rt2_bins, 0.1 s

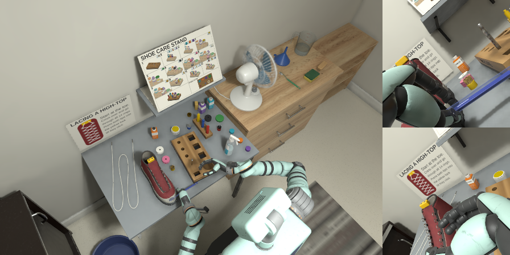R 445 -74 245, 19 97 -16, 95 -22 -24, 30, tips 13 18 104, 17 60 105, 3 61 105. L 480 24 49, 56 -19 -81, -81 9 -58, 3, tips 13 -30 105, 18 -47 106, 1 -45 105. Base. Camera 42 364 1505, 42 -36 -83, -62 -78 3

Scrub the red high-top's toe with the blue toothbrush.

0 128 128 128 128 128 128 161 128 128 128 128 128 128 128 128 128 128 123 128 128 128 128 255 128 128 128 128 128 128 128 128 128 128 128 128
